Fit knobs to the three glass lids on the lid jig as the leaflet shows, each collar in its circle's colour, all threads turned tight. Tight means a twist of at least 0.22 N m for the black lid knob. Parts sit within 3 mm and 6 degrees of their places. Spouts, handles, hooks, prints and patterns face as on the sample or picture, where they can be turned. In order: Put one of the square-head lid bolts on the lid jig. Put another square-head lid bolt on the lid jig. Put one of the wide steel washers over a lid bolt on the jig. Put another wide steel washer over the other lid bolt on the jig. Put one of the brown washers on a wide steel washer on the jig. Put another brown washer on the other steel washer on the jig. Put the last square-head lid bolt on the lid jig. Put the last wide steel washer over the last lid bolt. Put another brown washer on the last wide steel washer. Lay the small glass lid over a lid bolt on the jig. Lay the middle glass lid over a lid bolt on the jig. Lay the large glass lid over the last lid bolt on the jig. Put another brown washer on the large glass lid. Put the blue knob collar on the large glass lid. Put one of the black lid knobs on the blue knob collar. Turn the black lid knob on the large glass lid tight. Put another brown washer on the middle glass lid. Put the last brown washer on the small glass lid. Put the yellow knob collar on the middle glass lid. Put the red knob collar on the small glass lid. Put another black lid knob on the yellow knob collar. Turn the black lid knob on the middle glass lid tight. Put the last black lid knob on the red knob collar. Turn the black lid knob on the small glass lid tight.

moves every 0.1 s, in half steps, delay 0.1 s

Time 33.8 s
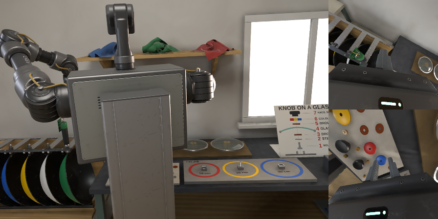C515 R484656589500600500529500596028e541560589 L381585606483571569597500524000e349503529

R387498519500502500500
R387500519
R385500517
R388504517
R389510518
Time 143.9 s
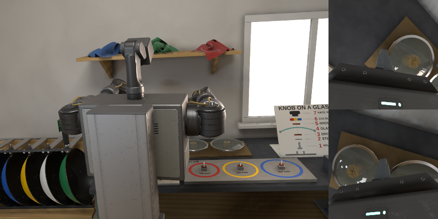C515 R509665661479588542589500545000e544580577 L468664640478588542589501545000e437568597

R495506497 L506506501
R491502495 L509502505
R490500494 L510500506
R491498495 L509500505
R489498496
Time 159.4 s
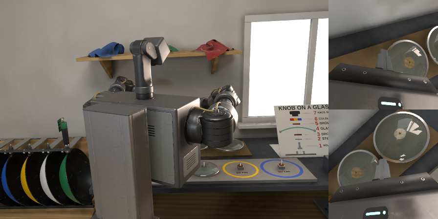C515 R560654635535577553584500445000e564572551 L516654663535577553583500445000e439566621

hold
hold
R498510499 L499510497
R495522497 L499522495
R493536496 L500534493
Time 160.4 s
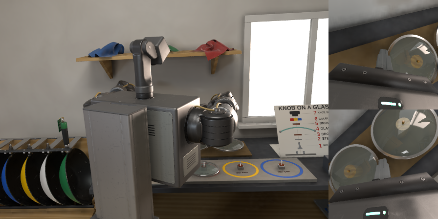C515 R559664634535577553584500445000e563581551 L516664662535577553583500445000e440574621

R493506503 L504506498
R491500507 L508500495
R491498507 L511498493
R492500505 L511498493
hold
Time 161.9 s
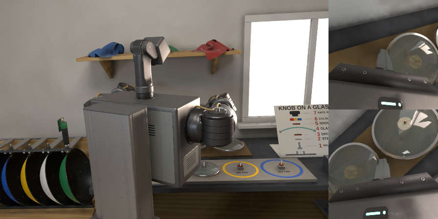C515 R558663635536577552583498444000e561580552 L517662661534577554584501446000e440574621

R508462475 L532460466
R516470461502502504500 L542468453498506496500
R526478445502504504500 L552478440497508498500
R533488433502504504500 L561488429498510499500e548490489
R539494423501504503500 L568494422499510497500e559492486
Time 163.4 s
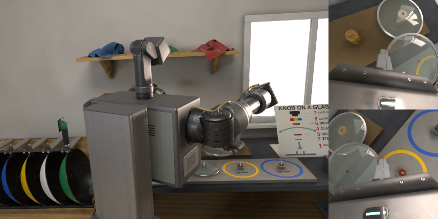C515 R587655586545577546573498432000e600566531 L551654619541577548575502433000e473570609

R540498421501506503500 L568496413498510496500
R541502424501506503500 L567502414498510496500
R540508426502506504500 L566510416498510496500
R535514433502504504500 L560516422498510496500
R528518445502504504500 L553518431498508496500
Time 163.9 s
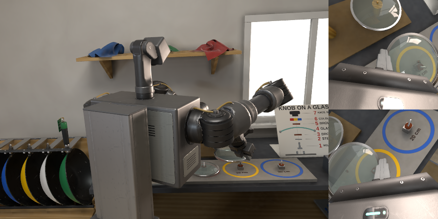C515 R599655566548577543569498427000e610563519 L566655601544577546570502429000e488572598

R519518460 L542518446498506496500
R509516473503502502500 L530518457498506496500
R502512485 L521512468
L514506480
hold
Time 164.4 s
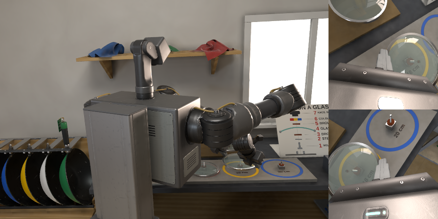C515 R606660555549577542566499425000e616567511 L574660591546577544567502426000e496577591

hold
hold
R492506509 L507508488
R492516509 L506516490
R492520509 L506520490
R490518508 L506518490
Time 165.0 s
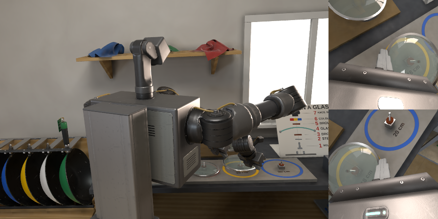C515 R606662555549577542566499425000e617569511 L574662591546577544567502426000e496578591

R489518507 L507520488
R490520506 L505524487
R491520507e502514501 L505522487
R491514507 L507514488
L509506489
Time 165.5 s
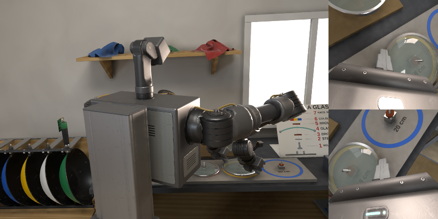C515 R606669555549577542566499425000e617574512 L574668591546577544567502426000e496583590

hold
hold
hold
R496498502 L501498494
R499498497e515512474 L497498498
R504498493e520516466 L493498503
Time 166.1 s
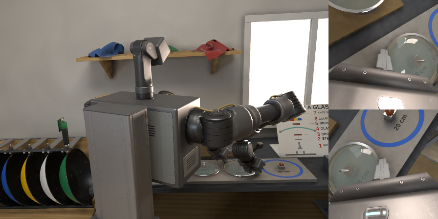C515 R606669555549577542566499425000e618575510 L574669591547577543567501426000e496583591

R505496491e518514469 L494498506
R504490493 L495490504
R501482498 L496482502
R500468500 L497468501e500472504
R499458502 L498458503
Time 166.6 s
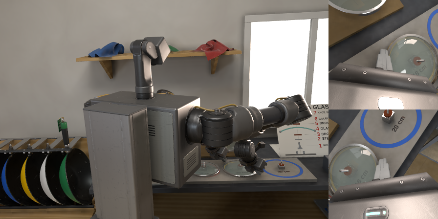C515 R607667554548577543567500425000e620576506 L573667592548577543567500425000e494582592

R499452513500498500500 L498452511500498500500
R502454527500496500500 L497454524500496500500
R505460550500494500500 L494462541500494500500
R507470567500492500500 L492470556500492500500
R508482588500488500500 L489482573500488500500
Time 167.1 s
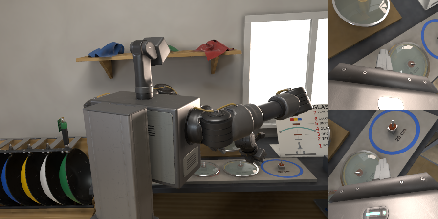C515 R607657559547577544568500427000e620568505 L572656596547577544568500427000e492574594

R509492603500486500500e491502515 L487492585500484500500
R510498613500484500500e485504526 L485498596500484500500
R510500616500482500500 L484500597500484500500
R509500617500482500500 L483500599500484500500
R509500617502482501500 L485500596500484500500
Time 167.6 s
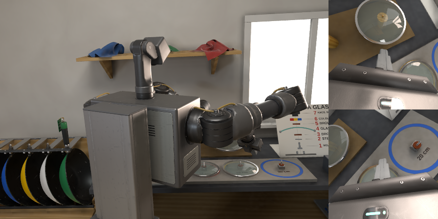C515 R610654584541577549577500436000e617568510 L569654617541577549577500436000e487573599

R509498617502484501500 L485500596500484500500
R509500617502482501500 L484500597500482500500
R509500617500482500500e449512563 L484500597500482500500
R510500616501484498500 L485500596503484499500
R509500603501486498500 L488500583503486499500
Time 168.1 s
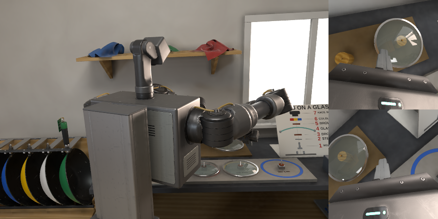C515 R613654613533577554585500447000e608572523 L565654641533577554585500448000e485576601

R507502586503488499500 L489500570500488500500
R506500564502490501500 L492498553500490500500
R504500544500494500500 L495498536
R502500524501496498500 L496498519
R499500509 L498500508500498500500
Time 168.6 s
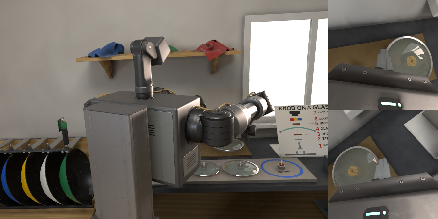C515 R614654632528577557590500456000e595577535 L563654658528577557590500456000e489580598

hold
L501500498
hold
hold
hold
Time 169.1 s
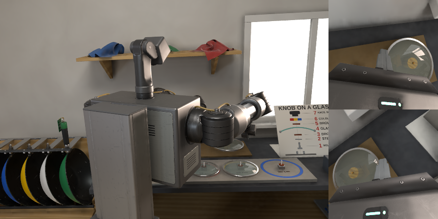C515 R614654634528577558590500457000e594578536 L563654659528577557590500456000e489580597

R499500502
hold
hold
hold
R497510498 L499510497
R495522497 L500522496
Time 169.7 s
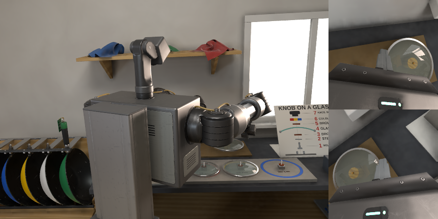C515 R614655634528577558590500457000e594578536 L563654659528577557590500457000e489580597

R494534499 L501534494
R497536501 L501536494
R497536501 L500538496
R498532499 L498534499
R497522501 L500524500
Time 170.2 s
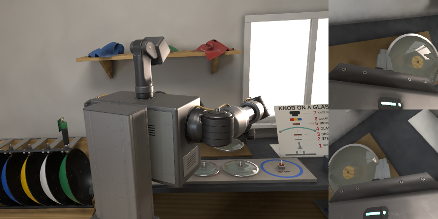C515 R613662634528577558590500456000e593583536 L563662658528577557590500457000e490586596

R496516500 L501514498
R493506503 L507504497
R491500504 L508502495
R490498506 L510500494
R487500506 L511500493
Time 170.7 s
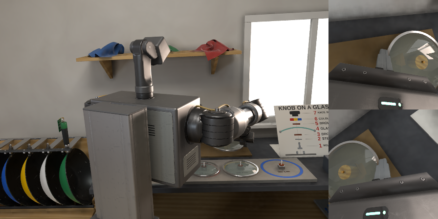C515 R613666634528577558590500456000e591586537 L564665657527577558590500457000e492589593

R487500506
R485500505501498503500 L511500493
L511500493499502497500
hold
hold
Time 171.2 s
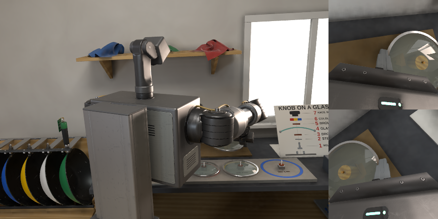C515 R613666634529577557590499455000e590586538 L564665657526577558590501457000e493590592

R487492506 L511494493
R487484506 L511484493
R487470506 L511470493
R486460503 L511460490
R487454490501500503500 L514456480499504497500
R491458476501502503500 L519458472499508497500
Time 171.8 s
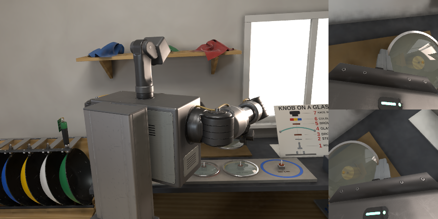C515 R613661634529577557590499456000e592583537 L564661657526577558590502457000e492586594

R495464457502506504500 L527464458499512497500
R499472443502510504500 L532472447498514496500
R499482434502510504500 L533482441498514496500e497472505
R498490436502510504500e542474460 L531490440498514496500
R496496449501508503500e530484469 L528496449499512497500
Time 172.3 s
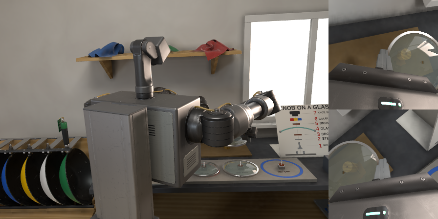C515 R615654622534577555586499449000e602574529 L568654649530577556587502451000e490579596

R494496464501506503500e519488479 L524496460499510497500
R490496482 L518498474
hold
L511496490499504495500
R487496506
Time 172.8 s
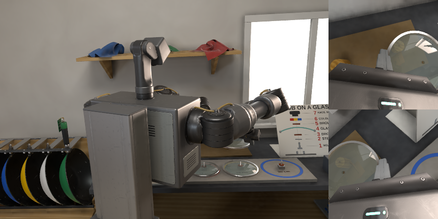C515 R616654613537577552583499444000e607572524 L570654642533577555584502446000e491577596

hold
hold
hold
B500500498
B500500495
B500500492
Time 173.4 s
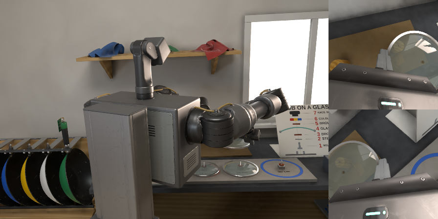C515 R616654613537577552583499444000e607572523 L571654642534577554584502446000e490577596

B500500490
B500500488
B500500486
B500500485
B500500484
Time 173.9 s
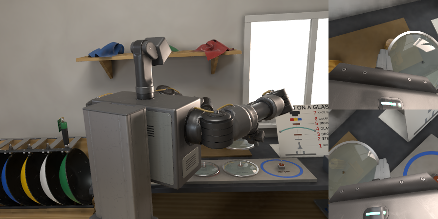C515 R621654607539577551581499441000e609572518 L577654639536577553582502442000e495577596

B500500483
B500500483
B500500483
L509496489 B500500483
B500500484
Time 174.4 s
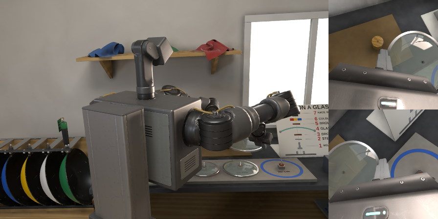C515 R629654598542577548577499436000e611572510 L587654632539577551578502437000e502577594

B500500485
B500500487
B500500489
B501500491
B501500493
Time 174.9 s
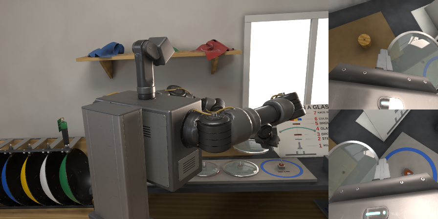C515 R635654589544577546573499432000e613572502 L594654625542577549575502433000e508577592

B500500495
hold
B500500499
B500500497
B500500494
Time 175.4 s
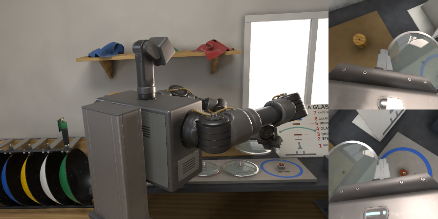C515 R637654587545577545572499431000e613572500 L597654623542577548574502432000e510577592

B500500491
B500500489
B500500486
B500500485
B500500484
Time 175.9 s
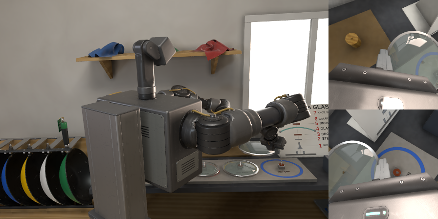C515 R640654581546577544570499429000e614572495 L602654619544577547571502430000e514577590

B500500484
B500500483
B500500483
B500500483
B500500484
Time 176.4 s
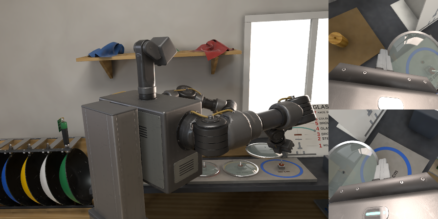C515 R647654569549577541565499424000e614572485 L611654610547577543566502425000e522577587

L507496488497502498500 B500500486
B500500487
L505496487 B500500489
B500500492
B500500494
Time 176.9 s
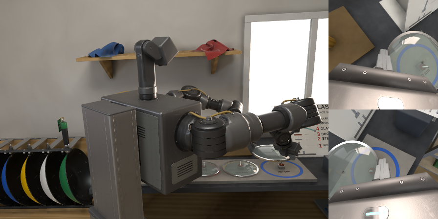C515 R651654561551577538561499421000e615572479 L617654604549577541563502422000e526577585

hold
B500500498
B500500496
B500500492
B500500488
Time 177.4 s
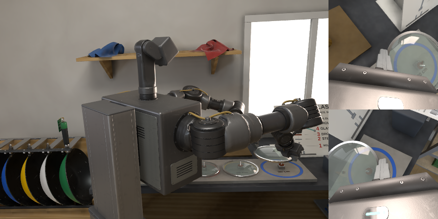C515 R652654558552577537560498420000e615572476 L619654601550577540561502421000e529577584

B500500486
B500500485
B500500486
B501500488
B501500492
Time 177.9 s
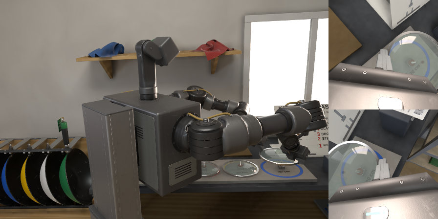C515 R656654550553577535556499417000e614572470 L624654594551577538558502418000e533577581

hold
hold
hold
R487510513 L503512490
R487528518 L501528494
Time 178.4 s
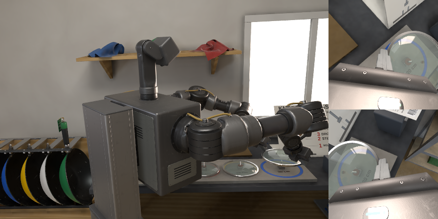C515 R657654547554577534555499416000e614572468 L626654592552577537557502418000e535578580

R488536516 L501538494
R491532515 L504532493
R488522512 L504524489
R489516510 L504516486
R489512510 L505512487
